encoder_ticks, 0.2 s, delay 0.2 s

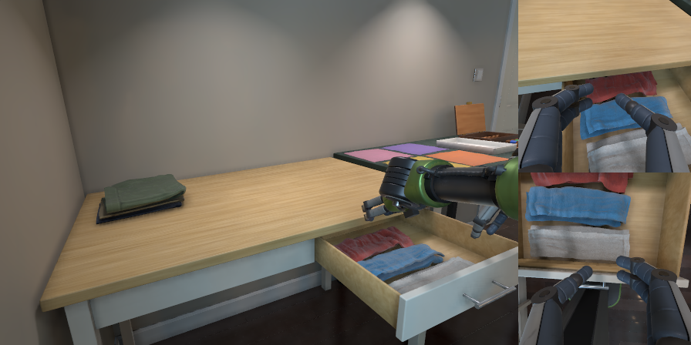R joints -26 -39 120 40 -60 86, 246 -87 854, 29 4 -96, 16 -99 0, 34, tips 0 -26 145, 12 25 147, -12 25 147. L joints -11 -32 108 63 -48 34, 389 87 879, 77 -16 -62, -23 -97 -3, 31, tips 0 24 145, 12 -24 146, -12 -24 146. Torso joints 733. Base. Camera -130 625 1184, 89 -37 -26, -39 -92 -5
1758,1606,3411,2500,1368,3026,34,0,-26,145,12,25,147,-12,25,147,1928,1683,3280,2759,1506,2434,31,0,24,145,12,-24,146,-12,-24,146,733,0,0,2048

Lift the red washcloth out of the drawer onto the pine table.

1766,1671,3388,2435,1250,2882,33,0,-26,145,12,25,147,-12,25,147,1951,1718,3273,2614,1377,2393,34,0,26,145,12,-25,147,-12,-25,147,733,0,0,2048
